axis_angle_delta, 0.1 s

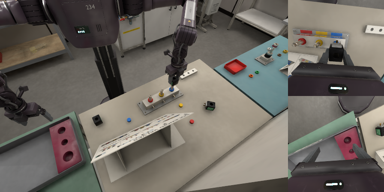R 440 -322 1003, 0 0 -100, 0 100 0, 110. L 312 408 992, 0 0 -100, -34 94 0, 42. Base. Camera 834 143 1620, -58 9 -81, 18 98 -2

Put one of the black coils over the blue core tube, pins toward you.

right position: 0.0 0.0 0.0
left position: 0.0 0.0 -0.1; gripper: 3.2
base: 0.0 0.0 0.0
